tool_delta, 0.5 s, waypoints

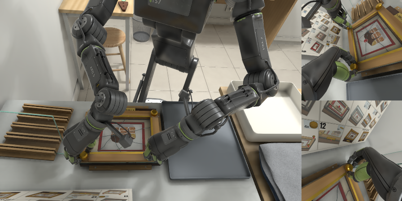R -156 595 293, -9 99 14, -79 1 -61, 16, tips 12 31 124, 25 66 126, 6 59 125, -10 41 60, -21 40 54. L 76 595 303, 0 100 0, 96 0 28, 16, tips 16 -32 124, 25 -62 125, 6 -63 125, -10 -41 60, -21 -40 54. Base. Camera 1452, 7 75 66, 100 -9 0

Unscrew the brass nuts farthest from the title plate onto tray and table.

R499502500484500413484t508515496i497492498m500494497r499501497l500501497 L501499501500500411485t500484494i498509497m500507497r500498496l500498497 B500500500
